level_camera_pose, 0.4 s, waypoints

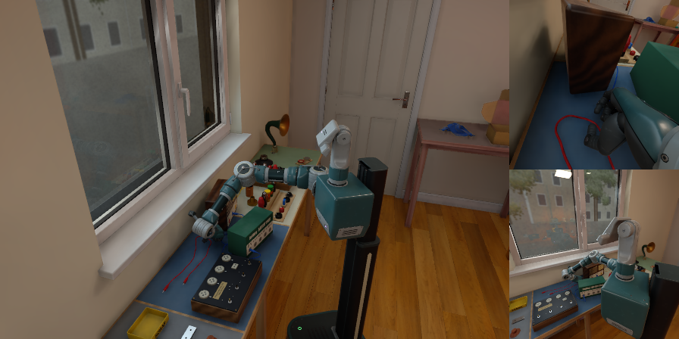R -229 1075 1395, -31 90 30, 70 0 72, 11, tips 17 28 106, 18 65 107, 7 43 74, -10 41 65, -22 40 59. Base. Camera 1084, 0 45 90, 100 1 0
R443769599469590530570500572011t500500500i500500500m500500500r500500500l500500500 B500500500

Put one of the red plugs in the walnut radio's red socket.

R442760596468590528564499577011t500499500r500500501l500499501
